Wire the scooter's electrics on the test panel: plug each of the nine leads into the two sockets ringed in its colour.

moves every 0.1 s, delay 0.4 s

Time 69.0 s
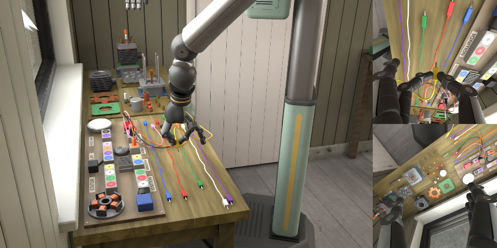C525 R454555658501600501476501403126t500425645i523574647m500574647r477574647e514468704 L492638518490597524409501459005t500513643i523423645m500490644r477411640e550512496

L463506512516483514500
L470514511512487511500
L479521508508491508500
L490522505e467524512
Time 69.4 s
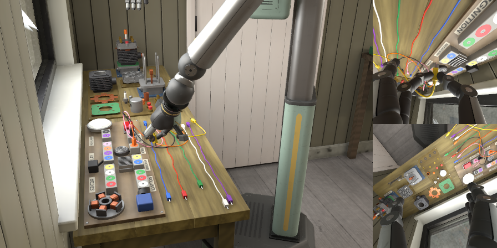C525 R454555658501600501476501403126t500425645i523574647m500574647r477574647e514468704 L475638524463581546424502435005t500513643i523423645m500490644r477411640e548515496

L498519504e481519508
L502512502t500483493i500501500m500527485r500501500e490513505
L502503501500499501500t500489496i500503501m500519491r500502501e497507502
Lt500491497i500502501m500515493r500501500e498503501
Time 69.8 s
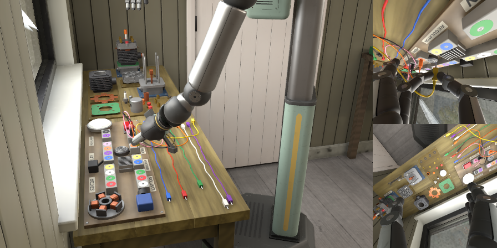C525 R454555658501600501476501403126t500425645i523574647m500574647r477574647e514468704 L462645528445567550435503424005t500513643i523423645m500490644r477411640e535524499

Li500500501r500503502
Li500499500r500503502
hold
Li500499499r500501500
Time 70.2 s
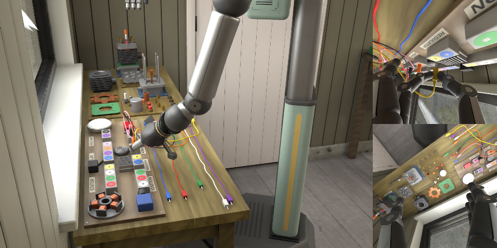C525 R454555658500600501476501403126t500425645i523574647m500574647r477574647e515468704 L462649528443566550436503423006t500514644i523424646m500490645r477413641e530529500

hold
L501499501
L501501502r500502501
L501502502r500504502
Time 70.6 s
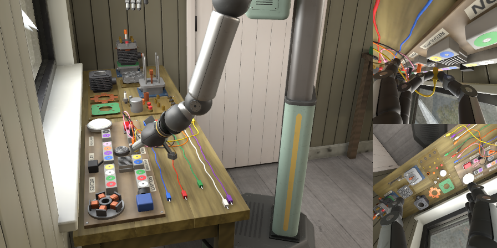C525 R454555658501600501476501403126t500425645i523574647m500574647r477574647e514468704 L462649528443566549436503423006t500514644i523424646m500490645r477416643e530529501

L501503502
L501503501
L501503501
L501503500r500502501
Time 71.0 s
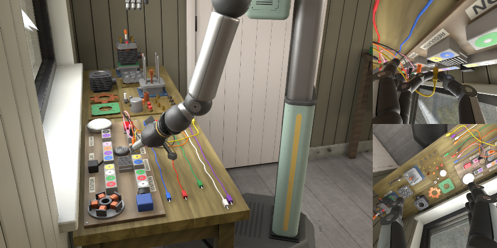C525 R454555658501600501476501403126t500425645i523574647m500574647r477574647e514468704 L462649528443566550436503423006t500514644i523423645m500490645r477417643e530529501

L502505501
L502504501
L501503501499500500500t500488495m500517492
Lt500485494m500521489
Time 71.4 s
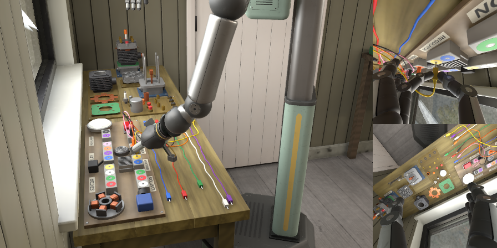C525 R454555658501600501476501403126t500425645i523574647m500574647r477574647e514468704 L462651529443566550436503423006t500514644i523423645m500490645r477420644e528531501

Lt500483492m500525486
Lt500481490m500528483
Lt500477488m500533479
L501504502
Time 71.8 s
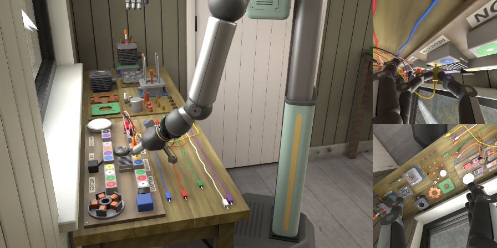C525 R455555658500600501476501403126t500425645i523574647m500574647r477574647e514468704 L462652528443566549436502423006t500514644i523423645m500490645r477421645e528532502

L501507502
L500508501
L501508501
L501509502
L501511502
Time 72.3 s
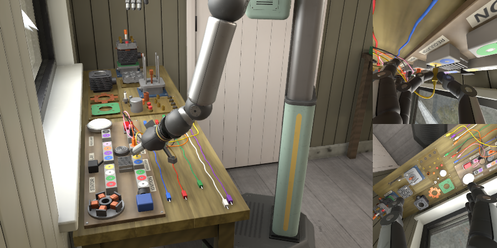C525 R454555658501600501476501403126t500425645i523574647m500574647r477574647e514468704 L462653528443566549436502423005t500513643i523423645m500490644r477421645e527532502

L500513502
L501514502
hold
L502510501
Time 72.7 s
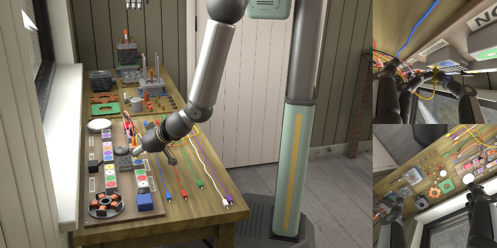C525 R455555658500600501476501403126t500425645i523574647m500574647r477574647e514468704 L462654528443565549436502423005t500512643i523423645m500490644r477421645e526534503

hold
hold
L502505501
L503499501
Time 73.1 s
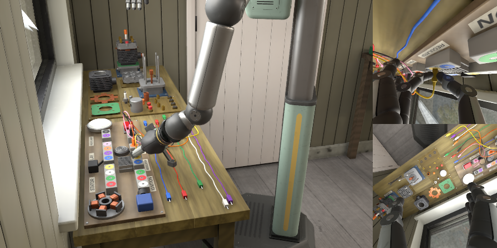C525 R455555659500600501476501403126t500425645i523574647m500574647r477574647e514468703 L462655529442565549436502423005t500512643i523423645m500490644r477421645e525536504

L502498500
L502497500
hold
hold
hold
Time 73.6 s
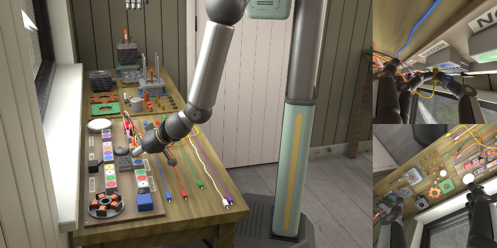C525 R454555658501600501476501403126t500425645i523574647m500574647r477574647e514468703 L462655529443566549436502423005t500512643i523423645m500490644r477421645e526535503

hold
L502499501t500483492m500526486
Lt500494497m500509496
L503498500t500501500m500500501
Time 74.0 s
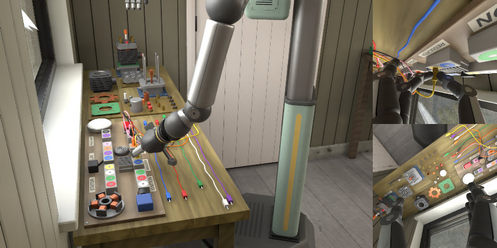C525 R454555658501600501476501403126t500425645i523574647m500574647r477574647e515468704 L462655529443566549436502423005t500512643i523423645m500490645r477421645e526534503

L504495498m500501500
L509489493t500499500m500501500
L513482488499501499500m500502499
L514478483495505495500i500497499m500500499r500497499
L512476481490509489500t500501500i500487493m500498500r500487493
L509479484485512486500t500502501i500483491m500497501r500486492
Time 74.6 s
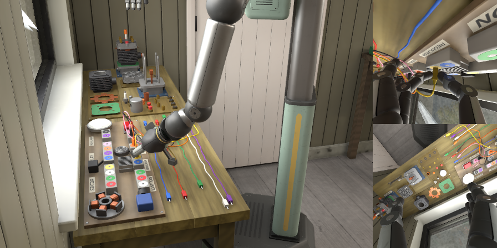C525 R454555658501600501476501403126t500425645i523574647m500574647r477574647e515468704 L462654528443566549436502423009t500515644i523423645m500488646r477421645e527533502

Re499501497 L506483489483514484500t500503501i500484490m500497501r500489493e508481497
L505486491481515484500i500487491m500497501r500488491e497489500
L506488490477516483500t500502501i500494495m500498501r500490492
L506489489474518483500i500495496r500493494
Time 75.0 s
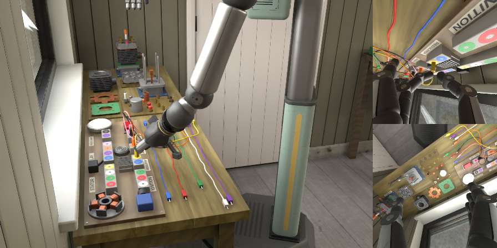C525 R455555658501600501476501403126t500425645i523574647m500574647r477574647e514468704 L467646521452574547431502427007t500513644i523419644m500489645r477417643e536522498

L509494487471519484500i500496497r500496496
L511500487470519486500i500496497r500498498
L512504486469519488500i500496496
L514506482471517490500r500497498
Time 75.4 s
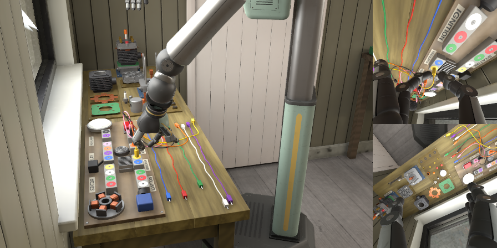C525 R454555658501600501476501403126t500425645i523574647m500574647r477574647e514468704 L470640516480593530418501443012t500516644i523403634m500486646r477402633e538516497

L518510475479512494500
L521514471488507497500r500496496
L522517471494503499500r500497498
L518517476
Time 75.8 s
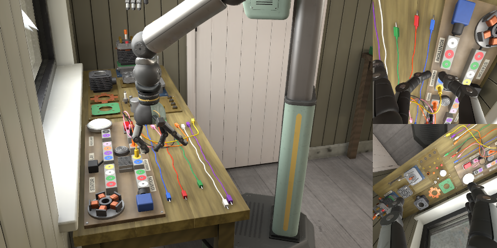C525 R454555658501600501476501403126t500425645i523574647m500574647r477574647e515468704 L475640508503600491405500469014t500516645i523400632m500485647r477401633e530522500

L513515483
L507511491
L503506497
L502501500
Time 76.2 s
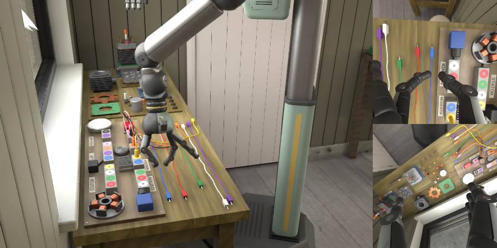C525 R454555658501600501476501403126t500425645i523574647m500574647r477574647e515467704 L483646496506595470402501481014t500516645i523398629m500485647r477398630e529524501

hold
hold
hold
L503503498493503499500t500501500m500499500
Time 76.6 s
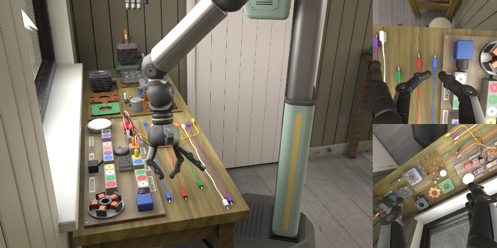C525 R454555658501600501476501403126t500425645i523574647m500574647r477574647e515468704 L486651491506595470402500481014t500516645i523398629m500485647r477398630e529525500

L506508496487506498500t500503500m500497500
L507513496482508498500
L507515496479509499500
L506517497480509500500
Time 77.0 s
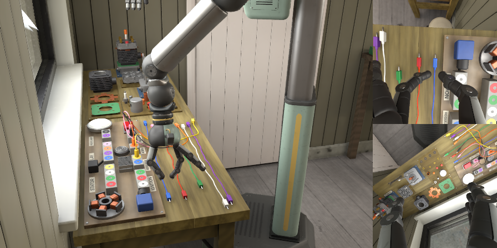C525 R454555658501600501476501403126t500425645i523574647m500574647r477574647e515468704 L487651491506595469402500481014t500516645i523398629m500485647r477398630e529525500

L504517499483507500500
L504515500490504500500
L503512501
L505506501
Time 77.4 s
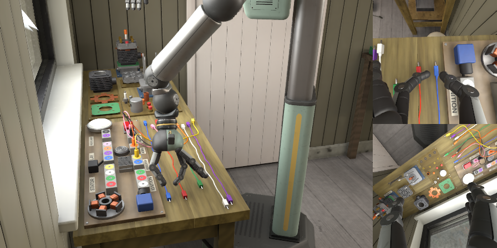C525 R454555658501600501476501403126t500425645i523574647m500574647r477574647e515468704 L489656488504585447400500492018t500519645i523398629m500483647r477399630e524533504

L508502503
L510501503
L508501503
L501500501
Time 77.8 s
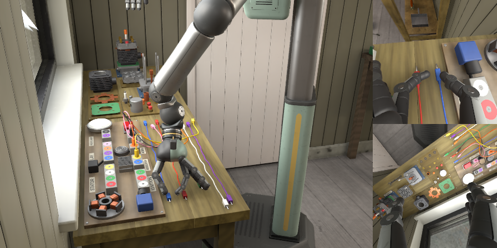C525 R454555658501600501476501403126t500425645i523574647m500574647r477574647e515467704 L490663487500575434400499499019t500519645i523398629m500482647r477399630e519542508

L495499500
L495504500
L497509500t500499500
L501508501
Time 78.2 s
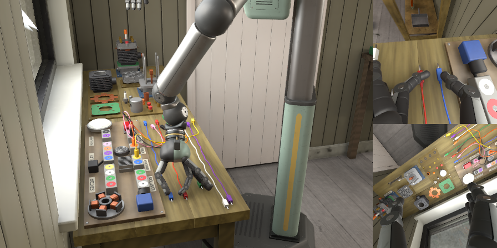C525 R454555658501600501476501403126t500425645i523574647m500574647r477574647e515468704 L492663488499575434400498499021t500521645i523398629m500482647r477399630e520542508

Lr500501501
hold
hold
Lt500499500m500501500r500500499
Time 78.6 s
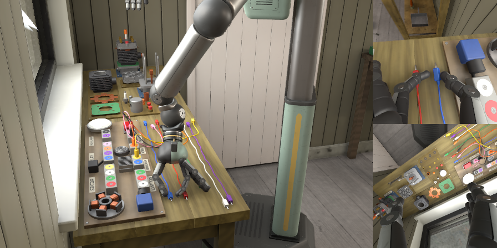C525 R454555658501600501476501403126t500425645i523574647m500574647r477574647e514468704 L490664487500575434400499499019t500519645i523398629m500483646r477398630e518543509

Lt500496500m500504500
hold
Lm500504500
Lt500495500m500505500
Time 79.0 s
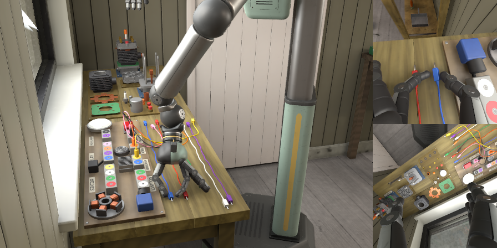C525 R454555658501600501476501403126t500425645i523574647m500574647r477574647e514468704 L490664487500575434400499499019t500519645i523398629m500483646r477398629e518544509

Lt500495500
hold
Lt500497500m500501500
Lt500489496i500502502m500514494r500501501
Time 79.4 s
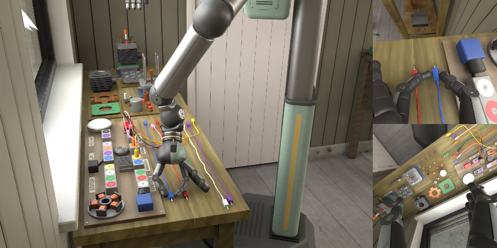C525 R454555658501600501476501403126t500425645i523574647m500574647r477574647e514468704 L490664487500575434400499499015t500518645i523398629m500486646r477398630e518544509

Lt500480490i500505504m500528484r500504503
Lt500473486i500506505m500535477r500507506
Li500506505m500530481r500509508
Lt500474487i500506505m500532480r500510508
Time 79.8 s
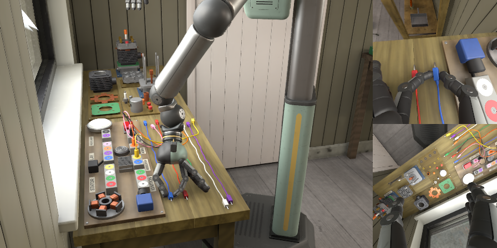C525 R454555658501600501476501403126t500425645i523574647m500574647r477574647e514468704 L490664487499575434400499500012t500518646i523398629m500488647r477398630e518543509

Li500507505m500533479
Lt500474487i500507505r500508506
Li500507504r500507506
Li500507504r500506505
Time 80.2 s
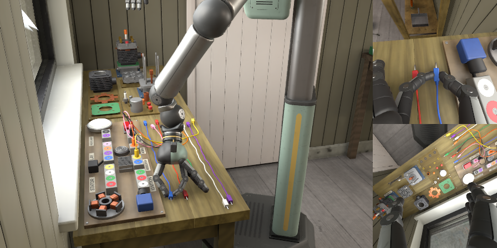C525 R454555658501600501476501403126t500425645i523574647m500574647r477574647e514468704 L490664487500575434400500499006t500516644i523404634m500492645r477400631e518544509

Li500507504
L500497501i500507504r500508506
L499486500i500507504r500509507
L495473500506500502500
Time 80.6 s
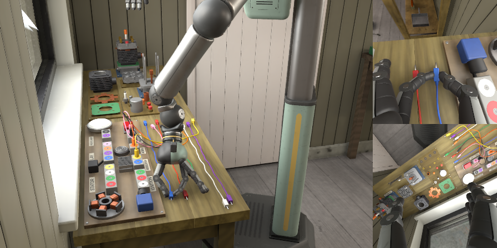C525 R454555658501600501476501403126t500425645i523574647m500574647r477574647e514468704 L490664487501575434400500499005t500516644i523410639m500492645r477399631e518544509

L493462501515500502500t500477489m500530482r500507505
L491460506523501501500t500481491i500502501m500526486r500507504
L488462511530501501500t500483492m500522488r500507504
L485468516534500502500t500481491m500526485r500505503
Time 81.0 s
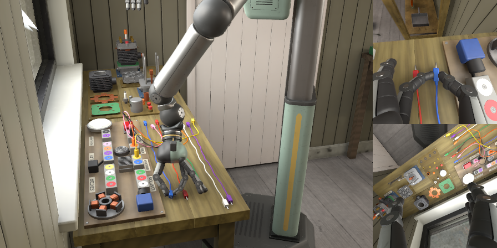C525 R454555658501600501476501403126t500425645i523574647m500574647r477574647e514468704 L490662487500575434400500499005t500515644i523418644m500492645r477405635e519542508

L483474519535499503500t500478489m500530482r500506503
L482482522534493504500t500476488m500533479
L482486523534486505500t500475486m500534477
L484489522532481507500r500504502
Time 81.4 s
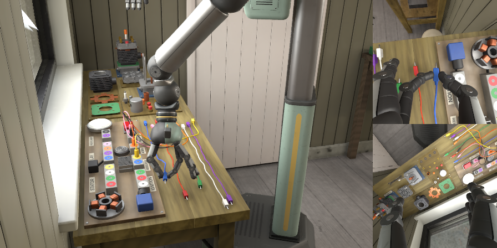C525 R455555658500600501476501403126t500425645i523574647m500574647r477574647e515467704 L485648490499592460400499499006t500515644i523422645m500492645r477413641e531523500

L486492522529477509500t500475487r500504502
L488495523527475511500
L488498524525474513500
L488501524523475514500
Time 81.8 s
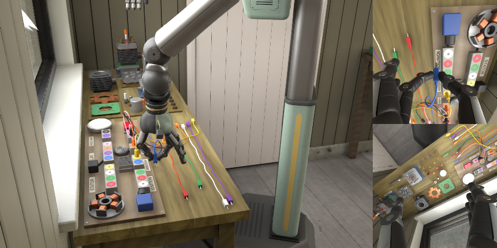C525 R454555658501600501476501403126t500425645i523574647m500574647r477574647e514468704 L478640500495599508401496486005t500515644i523422645m500492645r477419644e537516498

L487505525520476515500
L489511523516480514500
L491518519512485511500
L495520511507490507500
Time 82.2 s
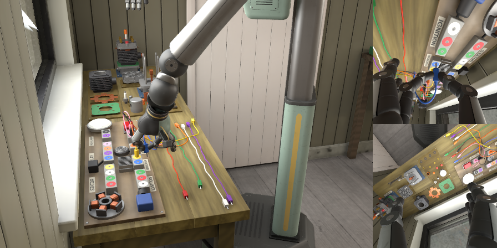C525 R454555658501600501476501403126t500425645i523574647m500574647r477574647e515467704 L471638510471587540414494450005t500514644i523422645m500492645r477422645e541514497

L499520506t500478489m500531481
L501514503t500481491m500528484r500501500
L502505502500500501500t500487494i500502500m500520490r500502501
Lt500489496i500501500m500516493
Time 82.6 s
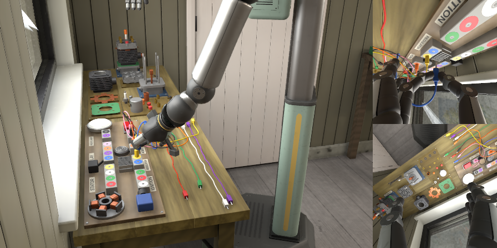C525 R454555658501600501476501403126t500425645i523574647m500574647r477574647e514468704 L465643519444569545433494426005t500514644i523422645m500492645r477422645e536522498

Li500501500
Lr500500499
L501501501501500499500
L501503502503500497500
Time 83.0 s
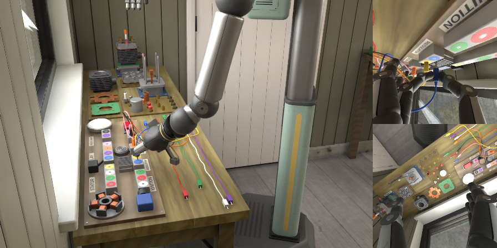C525 R454555658501600501476501403126t500425645i523574647m500574647r477574647e515468704 L464649520440566545436494423006t500515644i523422645m500491646r477423646e532529500

L502504502503500497500
L502504502
L502503501
L501503501
